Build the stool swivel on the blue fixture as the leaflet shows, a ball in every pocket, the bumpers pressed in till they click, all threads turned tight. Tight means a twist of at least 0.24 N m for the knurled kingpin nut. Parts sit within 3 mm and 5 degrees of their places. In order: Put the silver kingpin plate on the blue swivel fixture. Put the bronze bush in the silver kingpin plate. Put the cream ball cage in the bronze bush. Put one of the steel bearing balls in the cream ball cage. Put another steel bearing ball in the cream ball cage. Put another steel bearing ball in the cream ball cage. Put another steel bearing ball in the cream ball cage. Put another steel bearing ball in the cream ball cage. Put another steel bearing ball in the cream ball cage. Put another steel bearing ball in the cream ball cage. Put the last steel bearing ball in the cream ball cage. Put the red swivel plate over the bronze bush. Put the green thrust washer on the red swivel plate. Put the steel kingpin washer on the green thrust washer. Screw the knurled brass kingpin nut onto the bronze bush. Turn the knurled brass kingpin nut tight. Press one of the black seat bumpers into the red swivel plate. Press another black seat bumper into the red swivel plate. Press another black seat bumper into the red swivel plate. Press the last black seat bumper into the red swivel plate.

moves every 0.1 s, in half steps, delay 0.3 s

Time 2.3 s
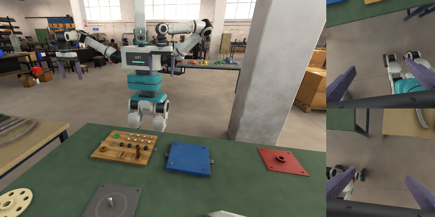C526 R335572518500600500404500527128e328506593 L492561501500600500404500527128e561491529

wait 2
L504500498500498500500
L511498493497496501500
L518498490497492501500e512504514
L524496487497488501500e515504518
L529496483496486502500e520508521
L536496480495484504500e524512526
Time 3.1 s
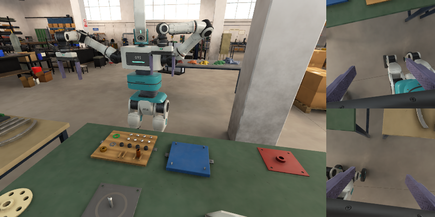C526 R335572518500600500404500527128e328506593 L494561499500600499403500524128e563492531

L543498479495480504500e529516529
L547498480495478504500e531522530
L552500480495478504500e532526531
L555504479495478504500e531530533
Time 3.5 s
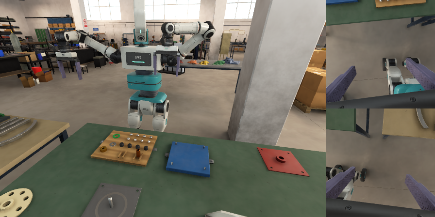C526 R335572518500600500404500527128e328506593 L500560496497600496401498514128e566494535

L554508481496476507500e532534531
L553514485499476509500e533540530
L552518487499478509500e533546527
L547524489501478510500e531552521
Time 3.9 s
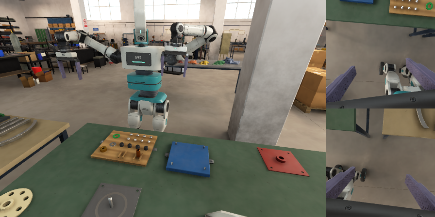C526 R335572518500600500404500527128e328506593 L512560491494600492400494497128e574500542

L540530492502480508500e528554515
L533536492504484509500e524556510
L526540492504486509500e521558504
L518542494506488509500e518560494
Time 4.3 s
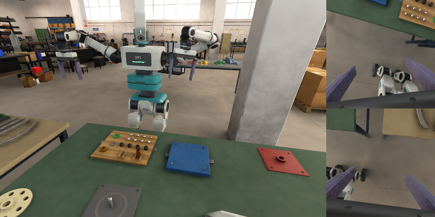C526 R335572518500600500404500527128e328506593 L522565489486599491403485480128e582511547

L508546495508492507500e514560485
L498548492506496506500e509560477
L491546492507498504500e505554473
L484544492506502501500e500550465
